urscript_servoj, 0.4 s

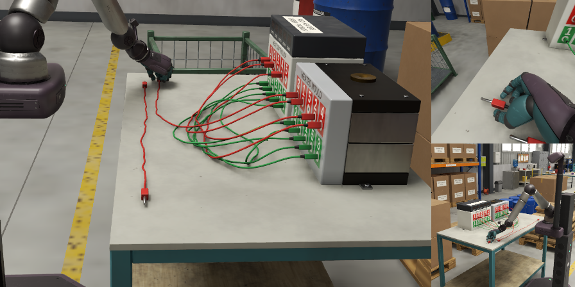R joints -65 49 -12 102 32 -19 39, 424 487 14, 2 57 -82, 100 -3 0, 15, tips 15 26 124, 16 68 125, 7 43 74, -10 40 66, -21 39 60. Torso joints 679. Base. Camera 357 -1601 574, 12 93 -36, 99 -11 5
servoj([-1.1380, 0.8466, -0.2125, 1.7879, 0.5667, -0.3313, 0.6891])
rq_move(216)
set_thumb([0.015, 0.026, 0.124])
set_index([0.016, 0.068, 0.125])
set_middle([0.007, 0.043, 0.074])
set_ring([-0.010, 0.040, 0.066])
set_little([-0.021, 0.039, 0.060])
set_torso([0.679])
set_base([0.000, 0.000, 0.0000])

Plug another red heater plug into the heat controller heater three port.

servoj([-1.1363, 0.8525, -0.2103, 1.7844, 0.5659, -0.3346, 0.6902])
rq_move(231)
set_thumb([0.015, 0.030, 0.124])
set_index([0.016, 0.064, 0.125])
set_middle([0.007, 0.043, 0.073])
set_base([0.000, 0.000, -0.0001])
